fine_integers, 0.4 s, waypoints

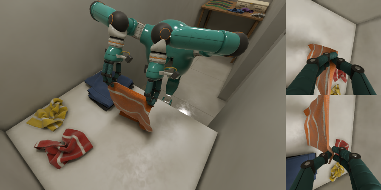R 634 -59 1098, 52 6 -86, 86 -6 51, 0, tips 0 -11 147, 12 4 148, -12 5 147. L 646 132 1097, 51 12 -85, 86 -7 50, 0, tips 0 4 143, 12 2 144, -12 -8 147. Base. Camera 933 241 1490, -58 -29 -76, -46 89 2
63401,-5881,109772,19828,19006,6107,0,0,-1107,14656,1151,385,14773,-1152,454,14656,64575,13246,109725,20016,19364,6765,0,0,374,14345,1152,218,14376,-1151,-764,14709,0,0,0

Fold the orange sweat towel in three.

66617,-6138,108006,19819,19010,6112,0,0,1956,12802,1152,-2044,13347,-1151,-1743,13419,67894,13024,107926,20008,19334,6789,0,0,-1966,12823,1151,1643,13482,-1151,1538,13461,-1,1,0
